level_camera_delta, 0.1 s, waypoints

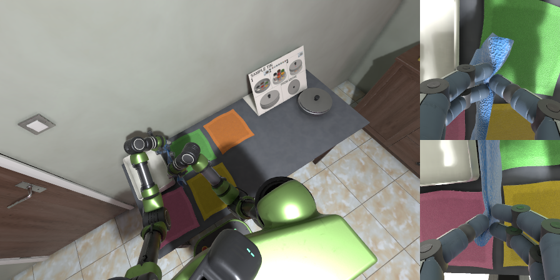R -264 989 322, -18 98 7, 86 12 50, 0, tips 0 -10 145, 12 10 144, -12 6 147. L -348 988 468, 2 98 20, 86 -12 49, 0, tips 0 8 144, 12 -6 147, -12 -7 144. Base. Camera 1980, -9 89 46, 99 10 0

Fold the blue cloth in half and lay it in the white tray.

R449498519497500500499t500516492i500494498m500483492 L449498520500500498500t500485492i500516492m500507497 B500500500
